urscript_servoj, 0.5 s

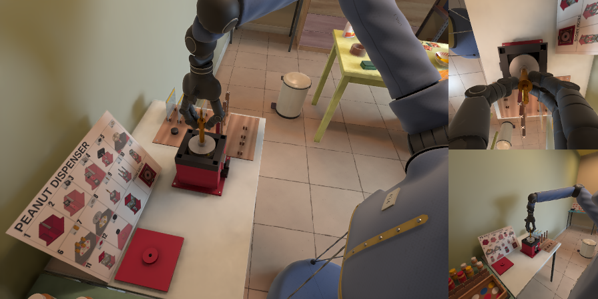R joints 128 24 -110 104 -79 32 159, 715 -58 257, 0 0 -100, 99 13 0, 17, tips 0 -20 176, 15 19 178, -15 21 178. Torso joints 497. Base. Camera 402 451 788, 28 -61 -74, -89 -46 5
servoj([2.2408, 0.4213, -1.9199, 1.8189, -1.3741, 0.5658, 2.7822])
rq_move(226)
set_thumb([0.000, -0.020, 0.176])
set_index([0.015, 0.019, 0.178])
set_middle([-0.015, 0.021, 0.178])
set_torso([0.497])
set_base([0.000, 0.000, 0.0000])

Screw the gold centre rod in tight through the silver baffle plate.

servoj([2.2833, 0.4112, -1.9852, 1.8246, -1.3098, 0.5938, 2.1145])
rq_move(215)
set_thumb([0.000, -0.024, 0.176])
set_index([0.015, 0.022, 0.178])
set_middle([-0.015, 0.024, 0.178])
set_torso([0.498])
